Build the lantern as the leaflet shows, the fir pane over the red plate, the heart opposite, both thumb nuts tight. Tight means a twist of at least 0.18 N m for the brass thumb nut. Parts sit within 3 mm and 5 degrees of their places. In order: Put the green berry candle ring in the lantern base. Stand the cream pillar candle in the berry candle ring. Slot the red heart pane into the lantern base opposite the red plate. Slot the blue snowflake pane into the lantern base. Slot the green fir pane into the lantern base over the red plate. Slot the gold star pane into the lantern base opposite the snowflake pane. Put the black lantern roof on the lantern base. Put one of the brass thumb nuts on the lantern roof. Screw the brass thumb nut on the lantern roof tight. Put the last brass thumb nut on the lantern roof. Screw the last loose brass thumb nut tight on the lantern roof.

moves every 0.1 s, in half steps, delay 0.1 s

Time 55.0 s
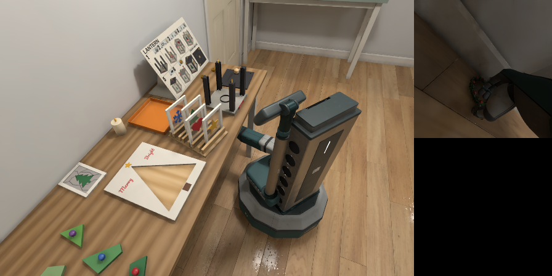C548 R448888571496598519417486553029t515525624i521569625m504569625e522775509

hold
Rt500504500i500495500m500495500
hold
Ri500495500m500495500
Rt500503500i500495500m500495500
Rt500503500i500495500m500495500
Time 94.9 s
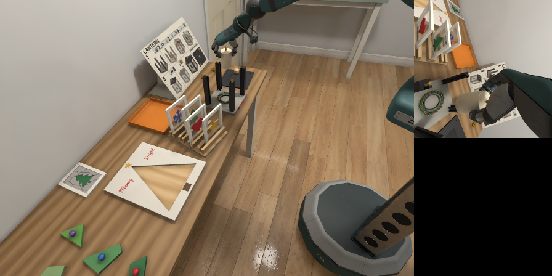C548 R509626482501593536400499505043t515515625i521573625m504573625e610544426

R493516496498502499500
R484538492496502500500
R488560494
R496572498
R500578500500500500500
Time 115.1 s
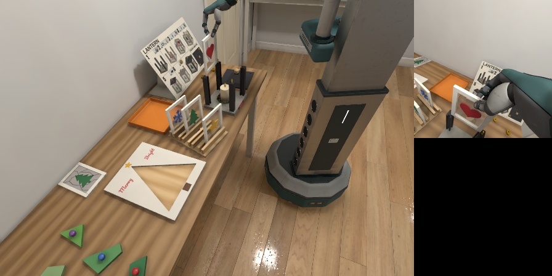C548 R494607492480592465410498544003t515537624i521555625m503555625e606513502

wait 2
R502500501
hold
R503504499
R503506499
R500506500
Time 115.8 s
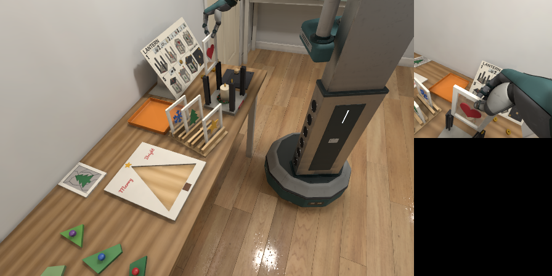C548 R494608493480592465410497544003t515537624i521555625m503555625e606514502

R500506500
hold
hold
hold
R502510501
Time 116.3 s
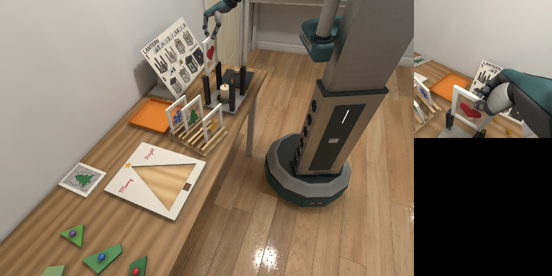C548 R494609492480592465410497544003t515537624i521555625m503555625e605514502

R500522500
R500526500
R500526500
R502534501
R502544501
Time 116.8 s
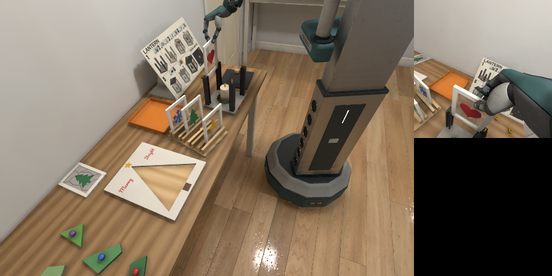C548 R494615493480592465410497544003t515537624i521555625m503555625e601516502

R499550502
R499556502
R500562500
R500564500
R502566501
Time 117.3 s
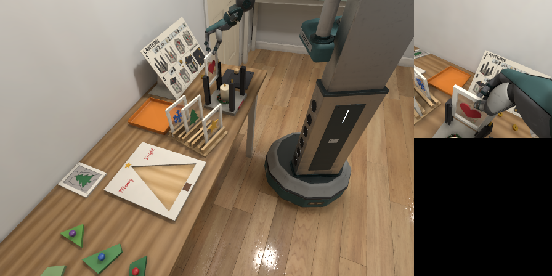C548 R494630493481592465410498544003t515537624i521555625m503555625e593523502

R502566501
R502560501
R502550501
R502536501
R500524500
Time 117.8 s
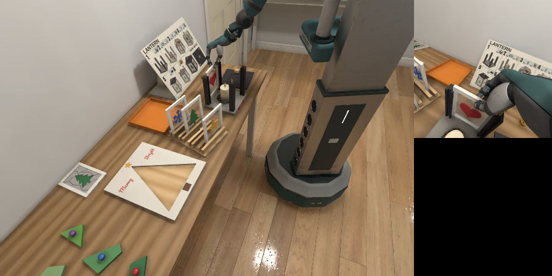C548 R494646493480592465410497544003t515537624i521555625m503555625e585530502

R500512500
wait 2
Rt500512496i499493498m501496499
Rt500504499i500498500m500499500
Rt500499500i500501500m500501500
Rt500497500i500503499m500503499
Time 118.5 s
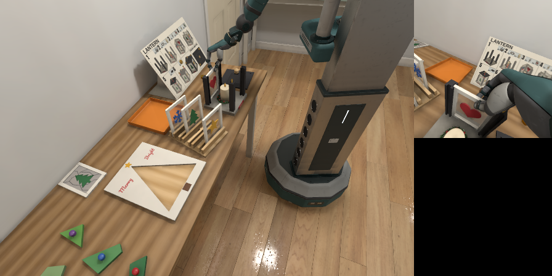C548 R494648493480592465410497544005t515536624i521556626m504556626e584531502

Rt500495499i500505499m500505499
Rt500491500i500510500m500511500
Rt500493500i500508501m500508500
Rt500496500
Ri500501500
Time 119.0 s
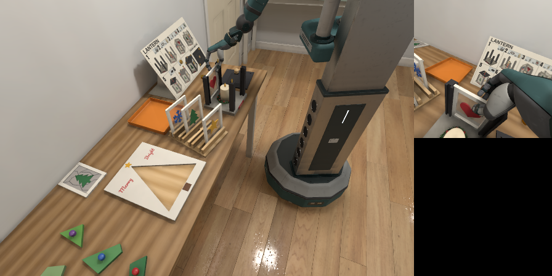C548 R494649493480592465410497544023t515528624i521565625m504566625e584531502

hold
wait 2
R500482500
R500462500
R497452501
R488454501497502501500
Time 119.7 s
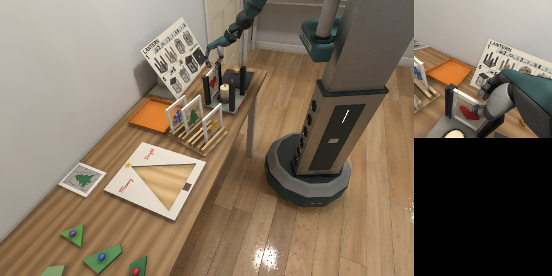C548 R494642493480592465410497544023t515528624i521565625m504566625e587528502

R459464501492508503500
R428476504487514507500
R416484506485516508500
R416486506484516510500
R427486507486514509500
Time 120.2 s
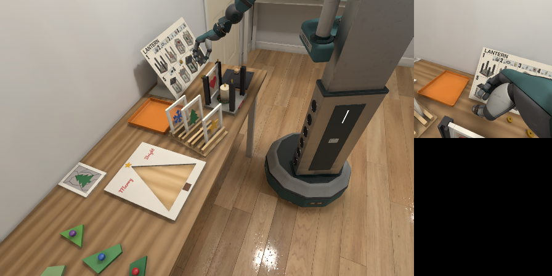C548 R476635493471586458416498555023t515528624i521565625m504566625e583533503

R440488507489512508500
R457490505492508507500
R476494503495506504500
R490498502
R496500503499502502500
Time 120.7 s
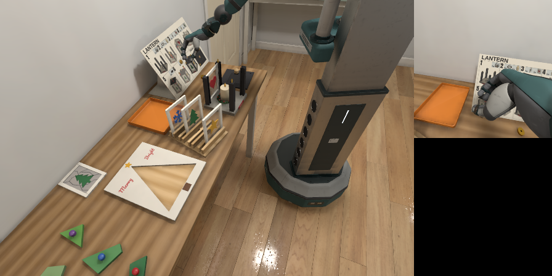C548 R466633494465582455420499560023t515528624i521565625m504566625e579538503

hold
hold
B499500500
B492500501
B480500502
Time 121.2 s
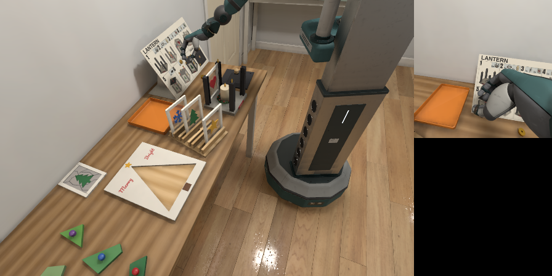C548 R466633493464582454420499560023t515528624i521565625m504566625e578538502

B465500503
R501498494 B453500505
B445500506
B441500506
B441500506
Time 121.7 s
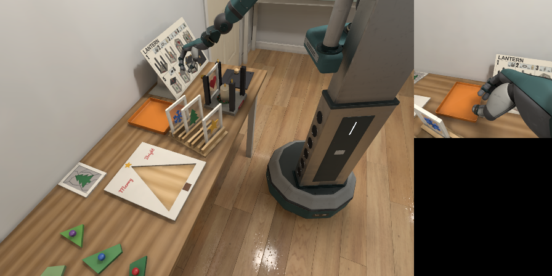C548 R465633464465582454419499559023t515528624i521565625m504566625e578538475

B445500507
B453500506
B465500505
B479500503
hold
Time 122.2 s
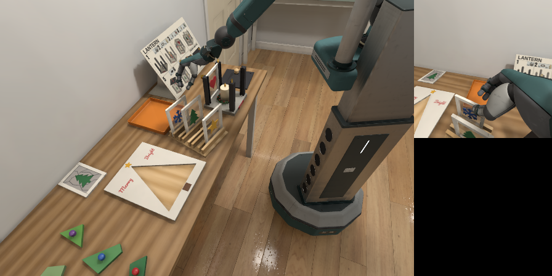C548 R465633438466582454418498557023t515528624i521565625m504566625e578538452

hold
hold
hold
hold
hold
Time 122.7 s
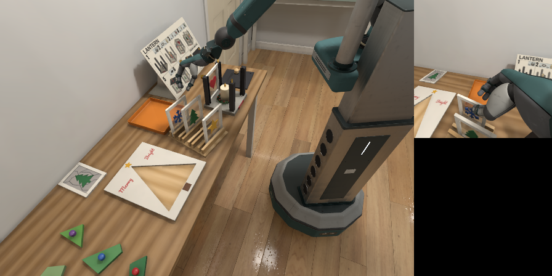C548 R465633439466582453418499557023t515528624i521565625m504566625e578538452

hold
R482516500496504503500
R464532500492506503500
R459538501492508503500
R467530503493506505500
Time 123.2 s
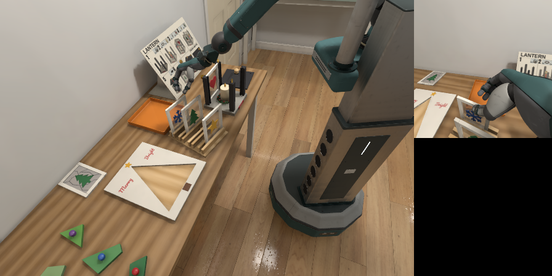C548 R459638439463579451420500560023t515528624i521565625m504566625e574545452

R481518502495504504500
R488510501
R493504501499502502500
hold
hold
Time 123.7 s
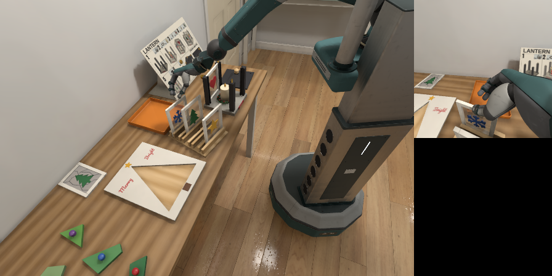C548 R456641439461577450421500562023t515528624i521565625m504566625e571550452

R502498501500500500500
R502502501
R502516501
R503530499
R501532498
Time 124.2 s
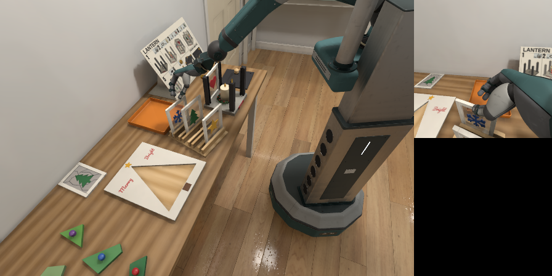C548 R456644439461577450421500562023t515528624i521565625m504566625e570551452

R500530500
R500526500
R502524501
R500514500
hold
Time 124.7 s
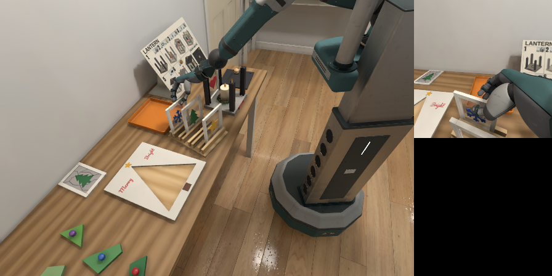C548 R456651439461577450421500562023t515528624i521565625m504566625e569556452

hold
R502500501
Rt500504500i500496500m500495500
hold
Ri500496500
Rt500503500i500496500m500495500
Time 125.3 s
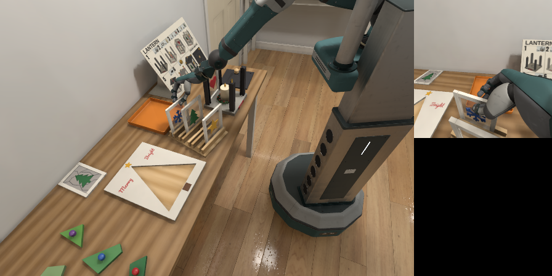C548 R456651439461577450421500562015t515531624i521562625m504561625e569556452

Rt500503500i500496500m500495500
Ri500496500
Rt500503500i500496500m500495500
Rt500503500i500496500m500495500
Ri500495500m500495500
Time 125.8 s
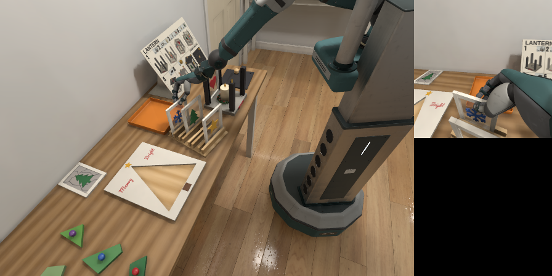C548 R456651439461577450421500562006t516534624i521556625m504555626e569556452

Rt500498500i500495500m501500499
Rt500501500i500499500m501498499
Rt500508498i500497499m501497499
Rt501515495i500495497m500495498
R500498500t501518494i499492496m500494497
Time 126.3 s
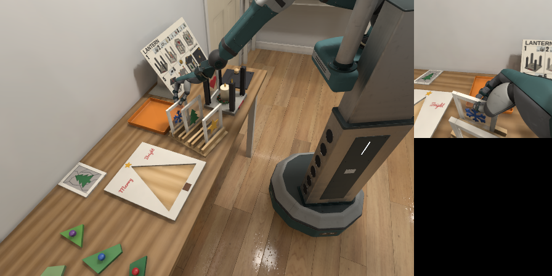C548 R456651439461577450421500562004t515535624i521554625m504554626e569556452

R500486500t501516495
R500468500i499491496m500493497
R502444501
R500430500
R500452500
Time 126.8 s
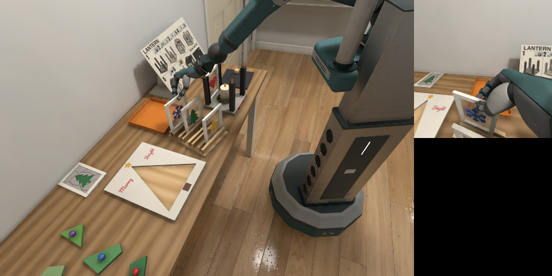C548 R456640439461577450421500562003t515536624i521554625m503553625e571549452

R501484498
hold
R500498500
R504490500
R515458501
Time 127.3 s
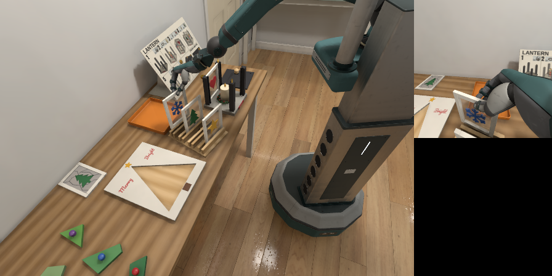C548 R456638439461577450421500562003t515536624i521554625m503553625e572547452

R527422500
R533404501
R533402501
R531402500
R532402499
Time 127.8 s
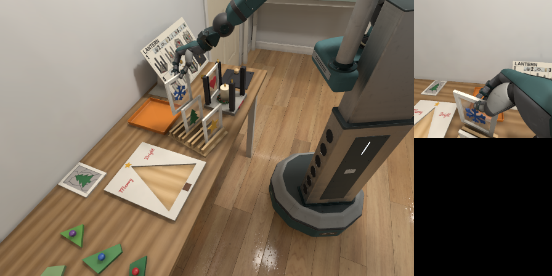C548 R464614439460577450421500562003t515536624i521554625m503553625e584530452

R534400500
R534408500
R527434500
R521464499500500500500
R512494499
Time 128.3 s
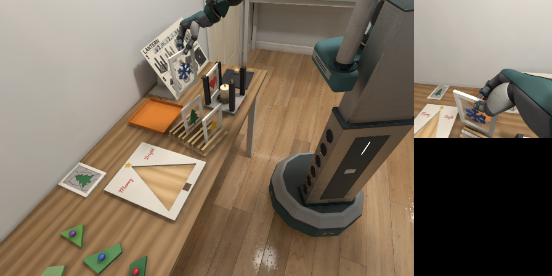C548 R472595440460577450421500562003t515536624i521554625m503553625e597519453

R504510497m501493497
R499512497
hold
hold
hold
R502500501 B499500499
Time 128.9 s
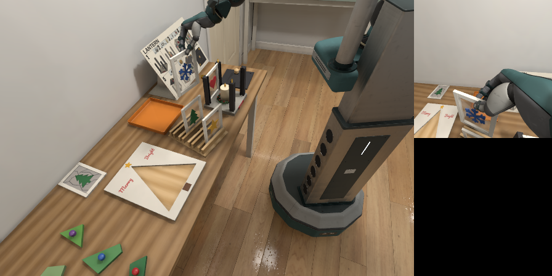C548 R472596439460577450421500562003t516536624i521554625m504553626e597519453

B495500494
B488500488
B482500481
B476501475
R500498500 B471501469
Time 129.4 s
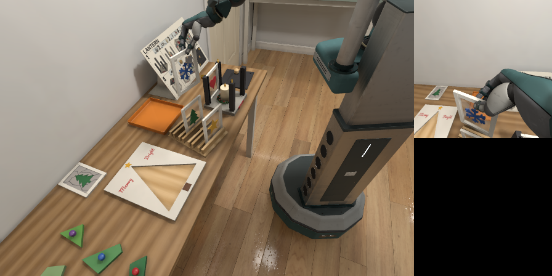C548 R472596441458577452424500565003t516535624i521554625m504553626e597519448

B465501464
R500500500t500515495i500492497m501492496 B460501458
B455502452
B450502447
B445503442
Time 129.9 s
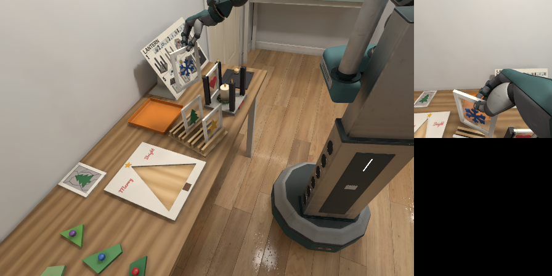C548 R474596448451577459435500576003t516535624i522554625m504553626e598519434

R501498498 B441503438
B438504435
B436504432
R501500503 B432505428
B430505426
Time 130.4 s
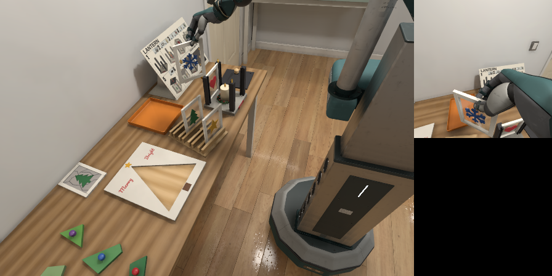C548 R478596457443577472456500590003t516535624i522554625m504553626e595519413

B428505425
B427505424
B426506422
B427506422
B427506424
